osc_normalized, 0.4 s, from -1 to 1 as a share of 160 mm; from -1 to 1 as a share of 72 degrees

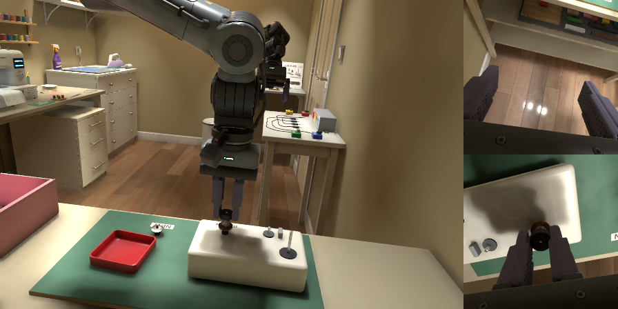R 395 -519 912, 0 0 -100, -100 4 0, 23. L 455 4 1034, 1 -69 -72, -100 -5 3, 94. Base. Camera 441 -1014 1190, -9 94 -33, 99 12 7

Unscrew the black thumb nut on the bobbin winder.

[0.003, -0.003, 0.002, 0.000, 0.000, 0.656, 0.58, 0.000, 0.000, 0.000, 0.000, 0.000, 0.000, -1.00, 0.000, 0.000, 0.000]
